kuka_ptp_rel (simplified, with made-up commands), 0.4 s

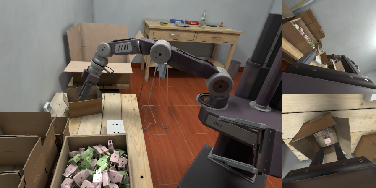R joints 62 63 40 18 53 -35, 413 -713 87, 41 -24 -88, 57 82 4, 39. L joints -3 33 136 113 86 62, 421 -70 234, 36 -93 2, -59 -21 77, 92. Torso joints 359. Camera 850 -37 552, -71 -51 -49, -62 78 8

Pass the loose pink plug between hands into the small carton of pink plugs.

R: PTP_REL {A1 1.15, A2 -8.72, A3 0.99, A4 -0.96, A5 7.72, A6 1.48}
